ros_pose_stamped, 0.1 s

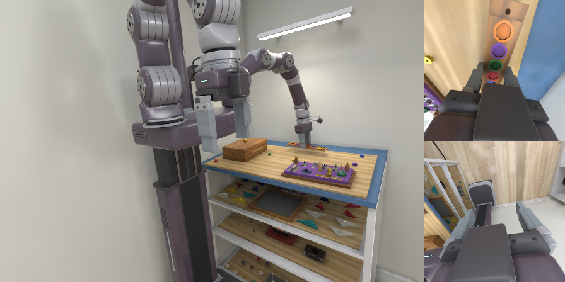R 331 -245 315, 0 0 -100, 0 -100 0, 94. L 203 632 55, 9 0 -100, 19 98 2, 48. Base. Camera 567 -549 405, -66 72 -23, 75 65 -11
right_pose: {position: {x: 0.3310, y: -0.2451, z: 0.3151}, orientation: {x: 1.000, y: 0.000, z: -0.001, w: 0.001}}
right_gripper: {position: 0.0940}
left_pose: {position: {x: 0.2025, y: 0.6318, z: 0.0554}, orientation: {x: 0.095, y: 0.994, z: 0.007, w: 0.046}}
left_gripper: {position: 0.0475}
base: {forward: 0.0000, left: 0.0000, turn_left: 0.000}

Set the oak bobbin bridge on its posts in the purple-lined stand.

right_pose: {position: {x: 0.3312, y: -0.2459, z: 0.3150}, orientation: {x: 1.000, y: 0.000, z: -0.001, w: 0.000}}
left_pose: {position: {x: 0.2191, y: 0.6008, z: 0.0835}, orientation: {x: 0.288, y: 0.957, z: 0.010, w: 0.033}}
left_gripper: {position: 0.0383}
base: {forward: 0.0000, left: -0.0002, turn_left: 0.000}
